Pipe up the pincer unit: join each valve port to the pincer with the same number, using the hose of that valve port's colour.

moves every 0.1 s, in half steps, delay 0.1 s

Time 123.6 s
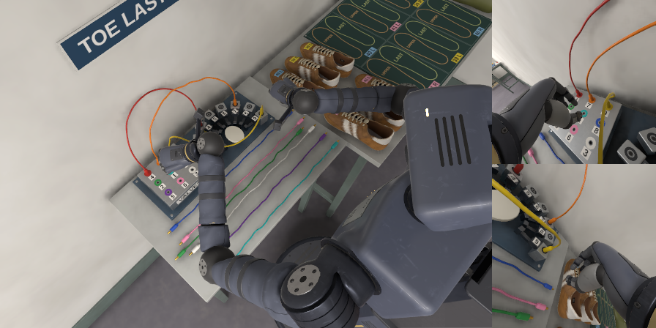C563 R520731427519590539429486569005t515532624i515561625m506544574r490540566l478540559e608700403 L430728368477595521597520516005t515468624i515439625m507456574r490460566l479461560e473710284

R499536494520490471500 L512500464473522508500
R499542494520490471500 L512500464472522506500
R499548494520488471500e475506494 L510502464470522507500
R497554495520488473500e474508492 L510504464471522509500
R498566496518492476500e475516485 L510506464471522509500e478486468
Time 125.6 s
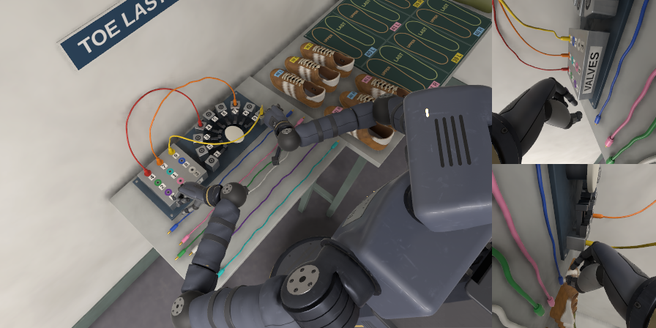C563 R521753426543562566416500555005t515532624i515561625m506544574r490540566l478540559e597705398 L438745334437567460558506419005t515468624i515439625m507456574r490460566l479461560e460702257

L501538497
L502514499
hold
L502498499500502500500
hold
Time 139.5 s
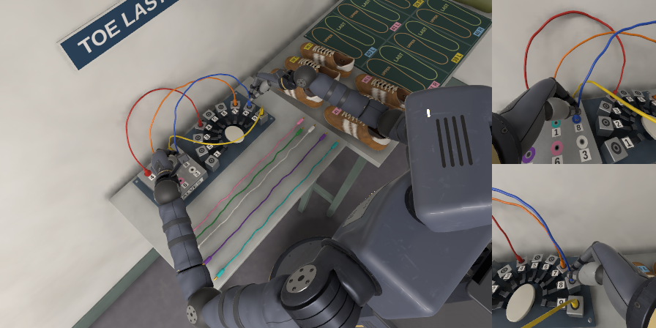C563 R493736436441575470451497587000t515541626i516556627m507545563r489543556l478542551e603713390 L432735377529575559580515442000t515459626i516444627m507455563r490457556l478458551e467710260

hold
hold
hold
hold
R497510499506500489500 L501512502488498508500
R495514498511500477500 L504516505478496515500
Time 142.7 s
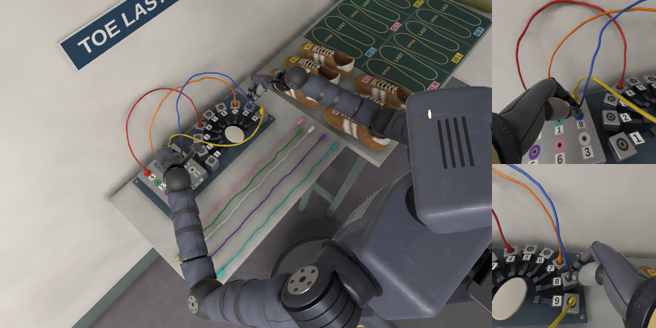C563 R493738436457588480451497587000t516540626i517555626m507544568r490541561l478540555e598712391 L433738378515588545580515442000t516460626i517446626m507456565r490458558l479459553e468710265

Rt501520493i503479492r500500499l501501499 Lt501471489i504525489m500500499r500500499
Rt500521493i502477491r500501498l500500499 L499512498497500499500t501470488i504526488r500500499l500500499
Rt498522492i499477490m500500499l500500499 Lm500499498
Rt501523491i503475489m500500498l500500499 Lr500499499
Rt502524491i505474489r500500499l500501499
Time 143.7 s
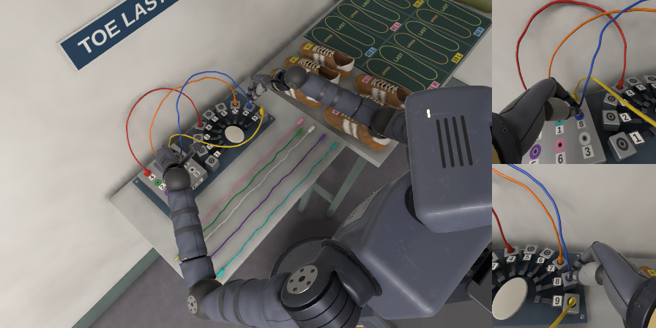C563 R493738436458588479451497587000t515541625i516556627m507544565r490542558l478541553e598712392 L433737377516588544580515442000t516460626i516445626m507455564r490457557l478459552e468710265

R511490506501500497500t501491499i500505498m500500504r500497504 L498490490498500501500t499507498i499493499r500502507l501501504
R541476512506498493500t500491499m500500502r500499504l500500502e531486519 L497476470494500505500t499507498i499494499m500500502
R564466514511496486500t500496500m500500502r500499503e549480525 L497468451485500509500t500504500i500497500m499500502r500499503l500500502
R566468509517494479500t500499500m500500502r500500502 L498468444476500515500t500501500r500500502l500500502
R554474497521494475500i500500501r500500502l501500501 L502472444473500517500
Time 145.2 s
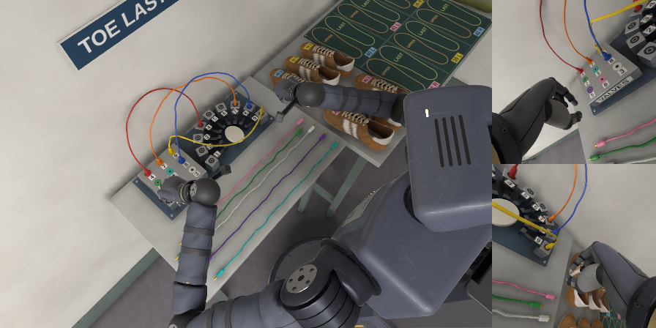C563 R524729423518595524436493576005t515532624i516561626m507543574r490540566l478539559e610705399 L438728333475595483576508436005t515468624i516439625m506456574r490460566l479461560e460700247

R515526451521494470500 L523526445469498519500e500498491
R511532453521492470500 L520532449469498519500
R508538456521492470500 L518540454469500519500
R507544459521494470500 L518544458470500521500
R505550464522494472500e469512486 L517550466470500521500
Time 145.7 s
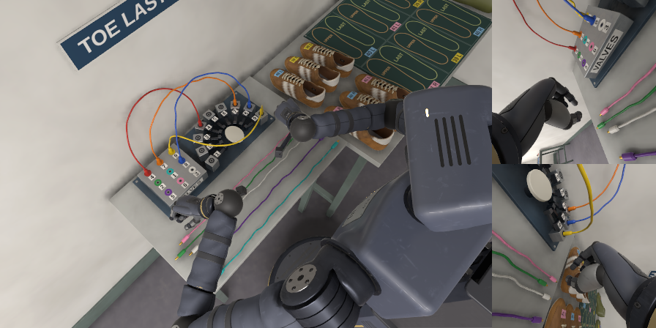C563 R528736411540580545429496571005t515532624i516561626m507543574r490540566l478539559e604708396 L443736318459581457575504434005t515468624i516439625m506456574r490460566l479461560e461701244

R503558470520494473500 L514558474471500518500
R501568478518494476500 L509568482475498516500
R501570484514496482500 L507570488482498513500
R501544493507498490500 L504544494490500507500
R501514497 L501514497
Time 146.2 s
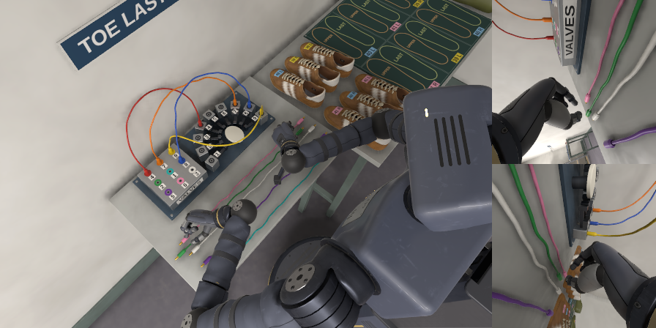C563 R530752405553562559426500567005t515532624i516561626m507543574r490540566l478539559e597713390 L446752312449562441576500435005t515468624i516439625m506456574r490460566l479461560e466707248

L500500500
hold
R502504504 L500504500
R509520509 L497524495500502500500
R516534515500498500500 L496540491
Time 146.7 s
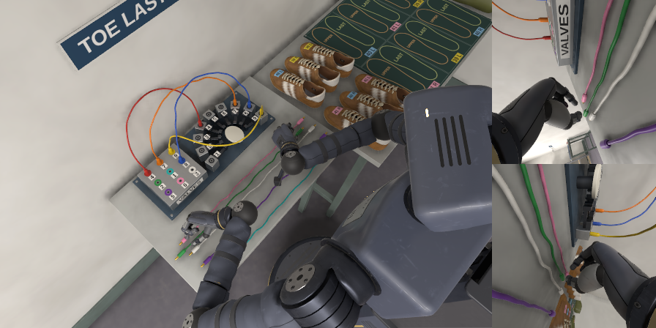C563 R530754405553562559426500567005t515532624i516561626m507543574r490540566l478539559e597713390 L446753311448562441575500434005t515468624i516439625m506456574r490460566l479461560e466708248

R516532515 L494534492500502500500e502500495
R513522514 L495520494e497496495
R507512510 L490510489t501500501e496494491
R504504505 L489506485
R501500502 L490504487499500498500
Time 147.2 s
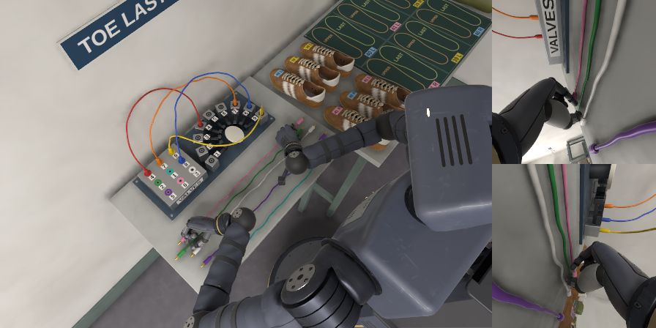C563 R533760409552562559425500566005t515532624i516561626m507543574r490540566l478539559e601714390 L444760309447562442574501433004t515467624i516440625m506456574r490460566l479461560e467708246

L492500493
hold
hold
R500500500 L500500500
Rt500501500i500498500 Lt500497499i500501500
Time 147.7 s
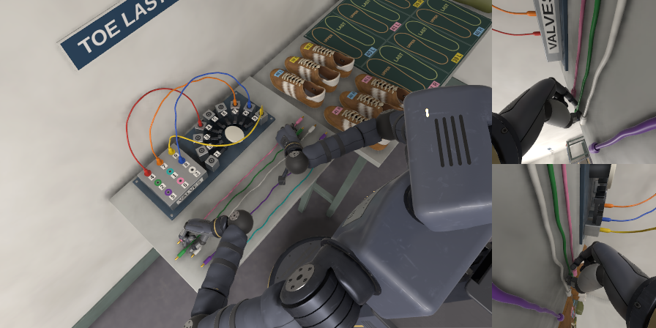C563 R533760409552562559425500566005t515532624i516561626m507543574r490540566l478539559e601714390 L443760308448562441574500433004t515467625i516439625m506456574r490460566l479461560e466707245

R500502500t500504500i500495500 L500502500t500494499i500504500
R500504500i500494500 L500504500t500495500
Rt500504500i501494500 Lt500496500i500504500
Rt500504500i501494499 Lt500497500i501505500
Ri501493499 Lt500496500i501506500
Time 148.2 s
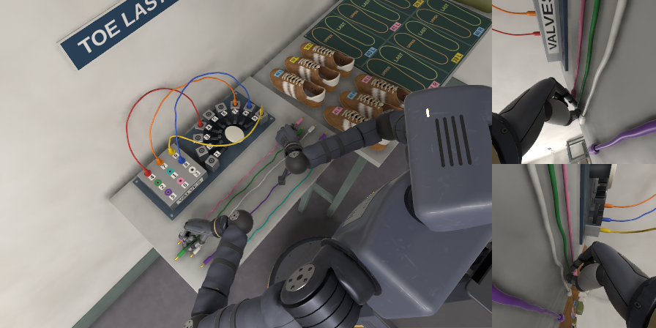C563 R533760409552562559425500566000t515537624i516556626m507543574r490540566l478539559e601714390 L442760308447562442574500433000t515461624i516441626m506456574r490460566l479461560e466707245

Rt500504500i501493498 Lt500496500i501507499
Rt499504500i501493498 Lt500495500i501508498
Rt499506500i501493498 Lt500494500i501509498
Rt500503499i501495499 Lt500494499
Rt501511496i503486495m500500499r500500498l500500499 Lt501493497i502511497r500500499l500500499
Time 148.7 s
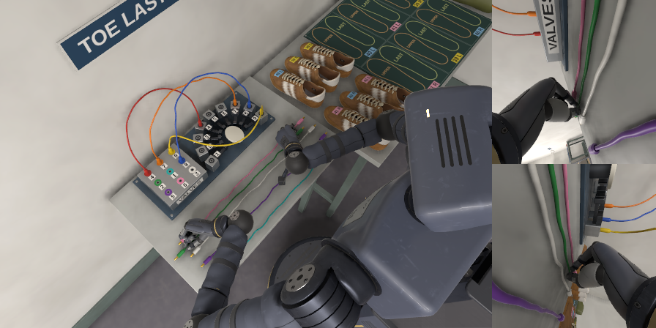C563 R533760409552562559425500566000t515539625i516555627m507543574r490540566l478539559e601714390 L443760308447562442574500433000t515459626i516443627m506456574r490460566l479461560e466707245

Rt502519492i504477491m500500497r500500497l501500497 Lt501483494i503520493m500500497r500500497l500500497
Rt502524490i505474488r500500497 Lt502475490i505527489
Rm500500497r500500497l501501497 Lt502474489i505527488m500500497r500500497l501500497
R500494500496500502500m500500497r500500497 L499494498501500497500m500500497r500500497l501499498
R500454500484502503500m500500497r500500497l501501498 L500454500504500485500m500500497r500500497l501499498
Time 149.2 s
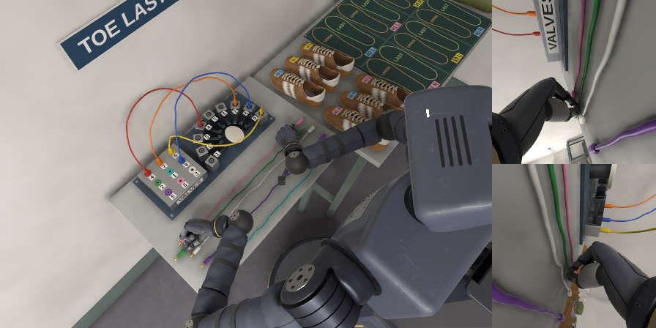C563 R533760409552562559425500566000t516539625i516554626m507543570r490540563l479540556e601714390 L443760308447562442574500433000t515459625i516444627m506456571r490460563l479461556e466707245

R498412501473502504500t501521492i504477491m500500497r500500497l500500498e509470533 L499412503507498472500t502478491i504524490m500500497r500500497l500500498
R496394500468502506500t501518493i504479492m500500497l500500498e504466538 L500394504511498466500t501480492i503522491m500500497r500500497l500500498
R494396496464502508500t501521492i504477491m500500497r500501497l500500498e498472529 L502398504513496465500t502478491i504525490m500500497l500500498
R493402494464504508500t502524491i505476490m500500497l500501498e488478521 L503402505513496465500t501476490i503527488m501500497r500499498l500499498
R491406495466506507500t502525490i505475489e479480516 L502406508511494466500i501528488m501500497l500499498
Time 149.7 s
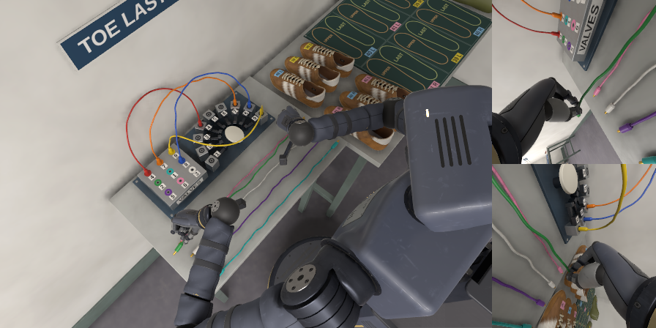C563 R532737408549578539426514565000t516538625i516553626m507543565r490540558l479540553e602708397 L444737309467578447574486434000t517459625i518443627m506456566r491460559l479460553e460698240

R489414494468506506500m500501498r500501499e477452540 L504416509509494467500t501475489r499499498
R489422494469506505500l500501499e479416565 L504422509508494470500m500499498r499499499l500499499e478472515
R489422492469508505500m500501499r499501499e483406563 L504422509509492472500t501481493i503521492e470458512
R485418487467510509500r499501499e483418548 L504418509512490468500t501483494i503519493r500498499e468444506
R481422482466512512500e483432534 L501422506513490467500t499485495i500516494e470438497
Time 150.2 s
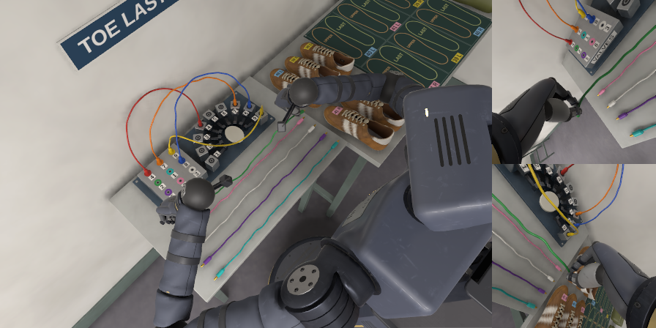C563 R529715405544589511428528564000t516538625i516553626m507545563r490542557l478542551e597692408 L445715312494589454571472436000t519459626i521444627m507455563r490459557l478458551e453689242

R477430480466512512500r500501499e485442525 L496430502516488468500t497483494i497518493e478440486
R474444477467512513500t501521492i504478491r500501499e491454518 L496444500519488469500t499485495i500517494e486448475
R473458475470514516500t501515495i503485495e496468511 L497458499520488471500t501487496i503516495e493456466
R474468472472514520500t500513496i502487496e502480508 L497468499522486472500e502468462
R473472471473514522500e510484507 L497472499524484476500e507478459
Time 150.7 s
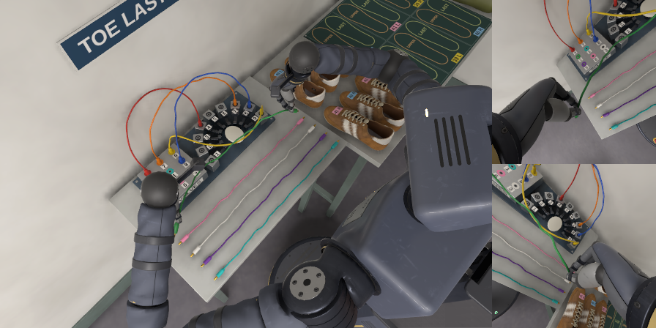C563 R521699397531593479431537562000t516538625i518553626m507545563r490543556l478542551e594678415 L446699313525592471569462438000t515459626i516444627m507455563r490457556l478458551e448674237

R474476472473514523500e514484507 L497478499525486477500
R475478474473514523500e520490506 L501480502527486477500
R477482475475514523500t501514495i503485495e521498503 L502482504527486477500
R478486477476514524500t500513495i502486495e521514497 L504484505527486478500
R478490477476514524500 L505488506527486478500
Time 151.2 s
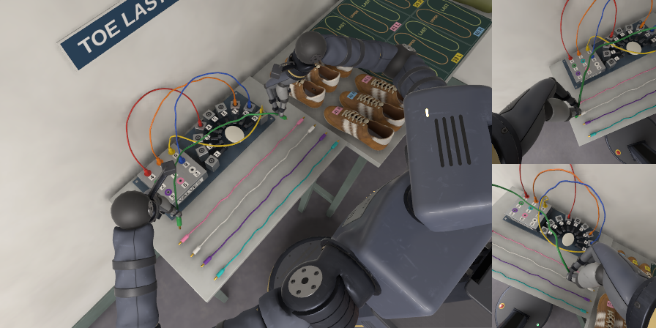C563 R513693389507589455431537562000t516538625i517553626m507545563r490543556l478542551e598674416 L447693314547588498569462438000t516459626i516444627m507455563r490457556l478458551e451670226

R480492476474514525500t500513496 L508492507527486478500
R481496478477514526500 L508496507528486480500
R483500477477512526500 L508498507528486480500
R488500484482508519500 L507498506520490486500t500485495i502516495
Lt500486495i502515495
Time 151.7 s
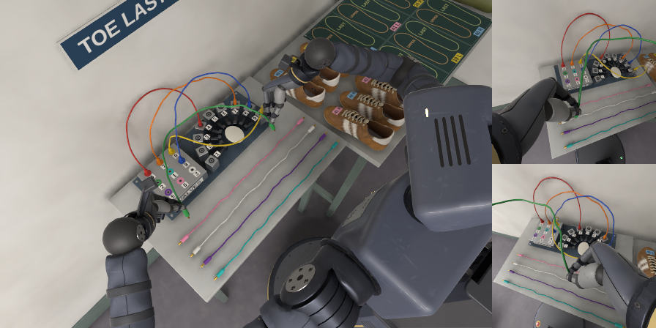C563 R507692382482575437430535562000t516538625i516553626m507545563r490543556l478542551e604683413 L449691317561575526570465438000t516459626i516444627m507455563r490457556l478458551e457663213

R498500501499502503500 L501500502504500498500
hold
hold
hold
hold
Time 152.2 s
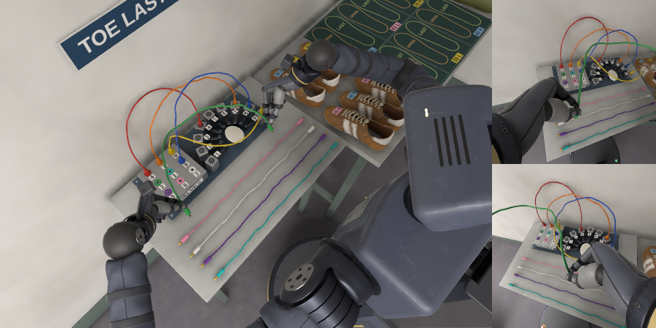C563 R507691382479574436430534563000t516538625i516553626m507545563r490543556l478542551e605684413 L449691318562573528570465437000t515459625i516444627m507455563r490457556l478458551e458661211

hold
hold
hold
hold
hold
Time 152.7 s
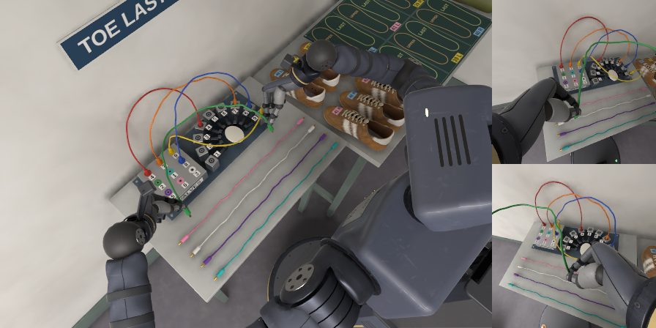C563 R507691382479574436430534563000t516538625i516553626m507545563r490543556l478542551e605684413 L449691318562573528570465437000t515459625i516444627m507455563r490457556l478458551e458661211

hold
hold
hold
hold
hold
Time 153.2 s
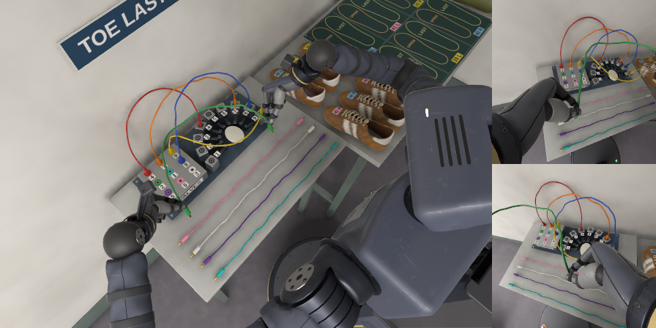C563 R507691382479574436430534563000t516538625i516553626m507545563r490543556l478542551e605684413 L449691318562573528570465437000t515459625i516444627m507455563r490457556l478458551e458661211

hold
hold
hold
hold
hold
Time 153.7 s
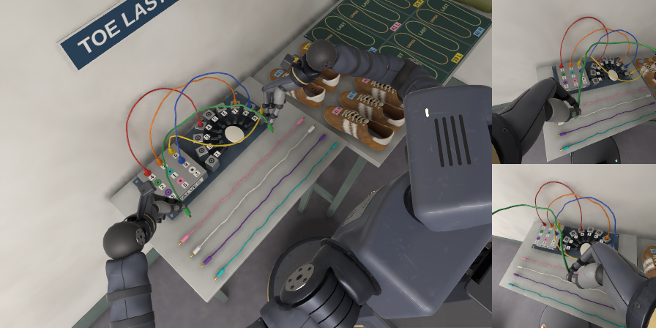C563 R507691382479574436430534563000t516538625i516553626m507545563r490543556l478542551e605684413 L449691318562573528570465437000t515459625i516444627m507455563r490457556l478458551e458661211

hold
hold
hold
hold
hold
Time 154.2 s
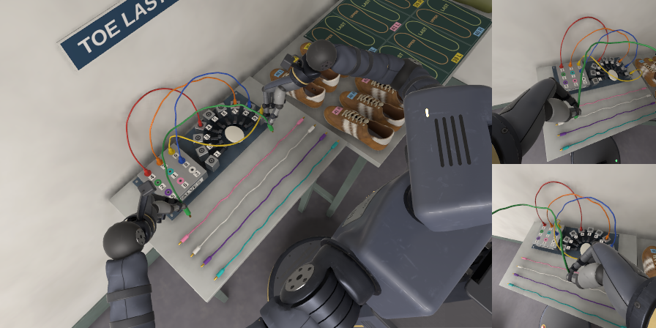C563 R507691382479574436430534563000t516538625i516553626m507545563r490543556l478542551e605684413 L449691318562573528570465437000t515459625i516444627m507455563r490457556l478458551e458661211

hold
hold
hold
hold
hold
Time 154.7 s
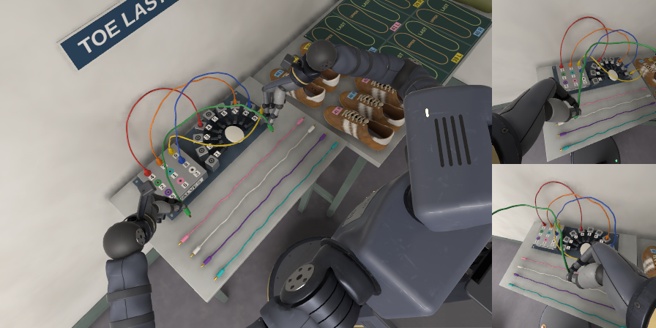C563 R507691382479574436430534563000t516538625i516553626m507545563r490543556l478542551e605684413 L449691318562573528570465437000t515459625i516444627m507455563r490457556l478458551e458661211

hold
hold
hold
hold
hold
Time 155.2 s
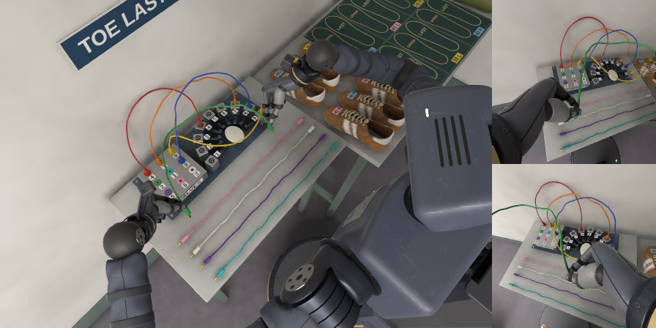C563 R507691382479574436430534563000t516538625i516553626m507545563r490543556l478542551e605684413 L449691318562573528570465437000t515459625i516444627m507455563r490457556l478458551e458661211

hold
hold
hold
hold
hold
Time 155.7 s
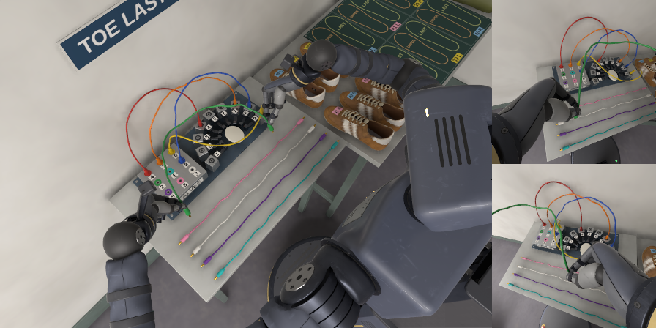C563 R507691382479574436430534563000t516538625i516553626m507545563r490543556l478542551e605684413 L449691318562573528570465437000t515459625i516444627m507455563r490457556l478458551e458661211

hold
hold
hold
hold
R476508505504508505500 L483508517504486509500
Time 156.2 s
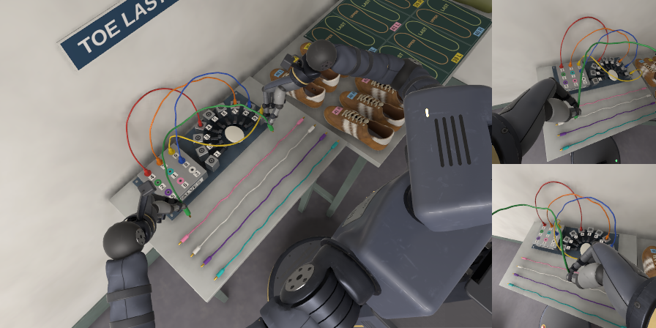C563 R507691382479574436430534563000t516538625i516553626m507545563r490543556l478542551e605684413 L449691318562573528570465437000t515459625i516444627m507455563r490457556l478458551e458661211

R450518512506518508500 L468516535509474515500
R436524514509522509500 L461522545513470518500t501485495i503517494
R430524515510524511500 L458526548513470518500t501486496i503515495
R426528517510524511500t501516495i503485495 L454528552513470518500t501484495i503518494
R422530517510522511500t501518494i503483494 L452530558513470518500t501482494i503520493
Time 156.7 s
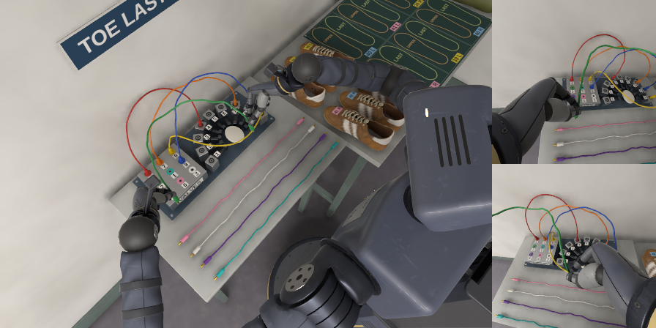C563 R491697386463576446440525576000t516538625i516553626m507545563r490543556l478542551e597688410 L439697328542577547586481453000t516459626i517443627m507455563r490457556l478458551e457667215

R415532517509520509500t501520493i503480492 L451532560510472517500t501480492i503523491
R413532516506518508500t501522492i503478491 L446532560509476515500t502478491i505524490
R412532515506516508500t501524490i503476489 L445534561509480514500t501476490i504526489
R414534514505514506500t501525490i503475489e439506473 L448538559508482512500t501475489i504528488
R420546513505512506500 L453548555507484510500
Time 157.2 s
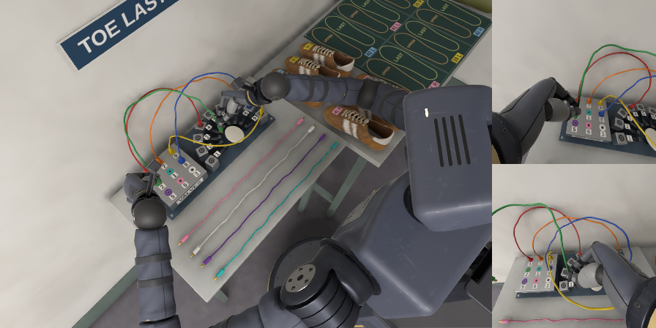C563 R468706390450575458451516586000t516539625i517554626m507545563r490543556l478542551e581693404 L424705345520577561596498472000t515459625i516444627m507455563r490457556l478458551e456685230

R431558512504510505500 L459560550506486508500
R443574507504508503500 L466572540503490507500
R452580500504506503500 L474584530502492504500
R466588489 L483588517
R481586482501502502500e490528469 L493584508501498502500e520528510
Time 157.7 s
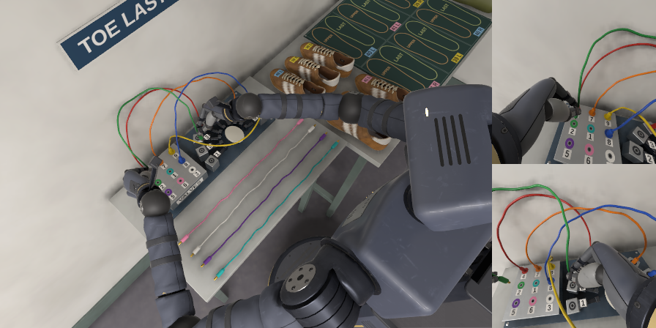C563 R451724392445575464457512589000t516539625i516554626m507545563r490543556l478542551e569697394 L414724357510575565598504481000t515459625i516444627m507455563r490457556l478458551e459699244

R492554488 L498554501t502478491i505524490
R498518496t501521492i504477491 Lt502480493i504522492
Rt501515495i503484494 L502500499t501487496i503516495
Rt500513495i502486495
hold
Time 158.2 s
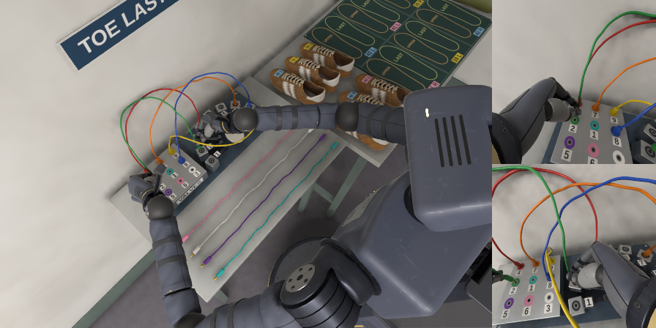C563 R449733390444575464457511590000t517539625i518554626m507545563r490543556l478542551e567701390 L414733357509575566598505482000t516459626i516444627m507455563r490457556l478458551e462702245

Rt500512496
Lt500486495
hold
hold
hold
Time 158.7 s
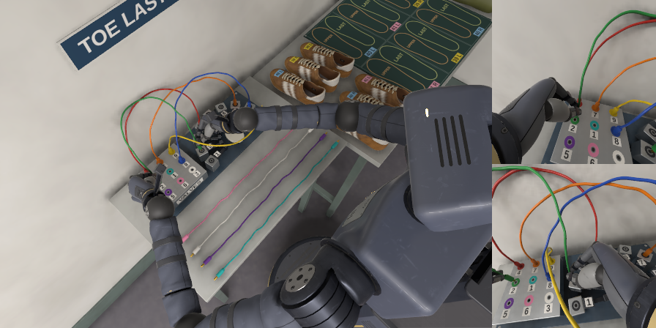C563 R449733390444575464457511590000t515539625i516554626m507545563r490543556l478542551e567701390 L414733357509575566598505482000t516460626i517445627m507455563r490457556l478458551e462703245

hold
hold
hold
hold
hold
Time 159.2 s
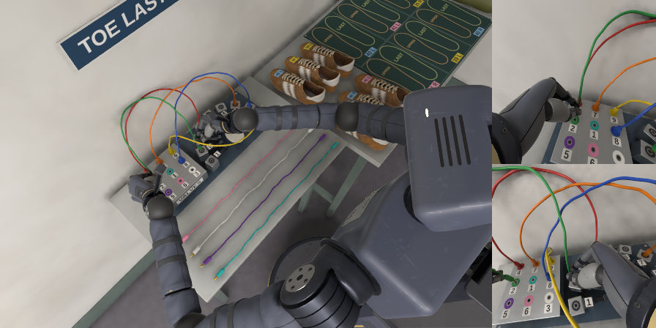C563 R449733390444575464457511590000t515539625i516554626m507545563r490543556l478542551e567701390 L414733357509575566598504482000t516460626i517445627m507455563r490457556l478458551e462703245

hold
hold
hold
hold
hold
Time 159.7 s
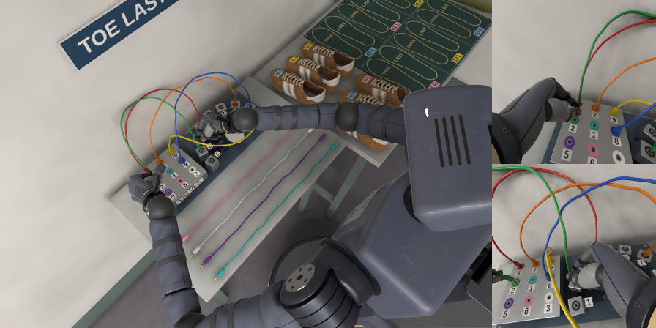C563 R449733390444575464457511590000t515539625i516554626m507545563r490543556l478542551e567701390 L414733357509575566598504482000t516460626i517445627m507455563r490457556l478458551e462703245

hold
hold
hold
hold
hold
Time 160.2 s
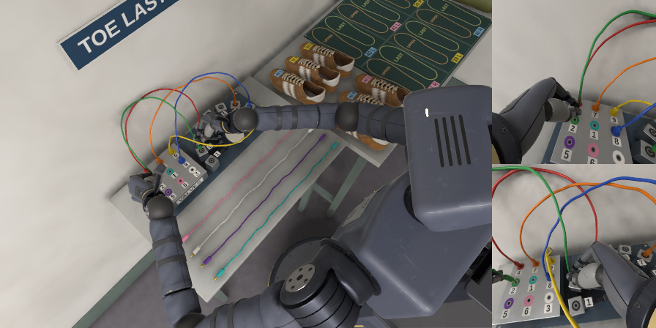C563 R449733390444575464457511590000t515539625i516554626m507545563r490543556l478542551e567701390 L414733357509575566598504482000t516460626i517445627m507455563r490457556l478458551e462703245

hold
hold
hold
hold
hold
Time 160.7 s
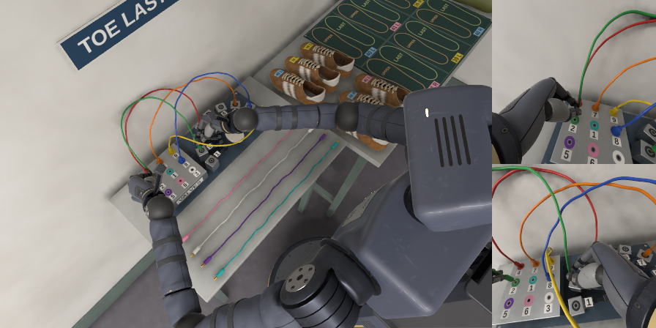C563 R449733390444575464457511590000t515539625i516554626m507545563r490543556l478542551e567701390 L414733357509575566598504482000t516460626i517445627m507455563r490457556l478458551e462703245

hold
hold
hold
hold
hold
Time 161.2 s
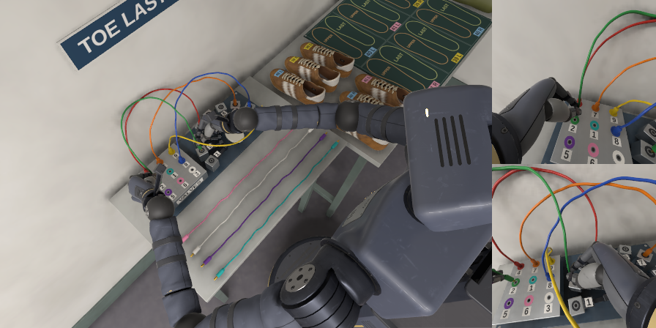C563 R449733390444575464457511590000t515539625i516554626m507545563r490543556l478542551e567701390 L414733357509575566598504482000t516460626i517445627m507455563r490457556l478458551e462703245

hold
hold
hold
hold
hold
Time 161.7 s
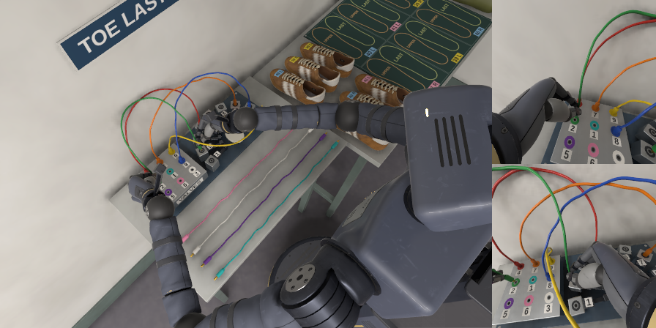C563 R449733390444575464457511590000t515539625i516554626m507545563r490543556l478542551e567701390 L414733357509575566598504482000t516460626i517445627m507455563r490457556l478458551e462703245

hold
hold
hold
hold
hold
